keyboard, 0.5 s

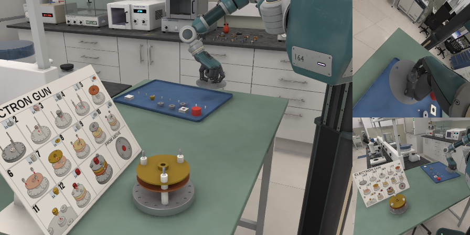R 144 450 1353, -1 100 0, 88 1 -48, 14, tips 18 26 107, 18 66 109, 6 45 63, -10 42 57, -22 42 51. Base. Camera 523, 0 41 91, 100 1 0

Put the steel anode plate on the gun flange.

> a12 r61 s43 x14
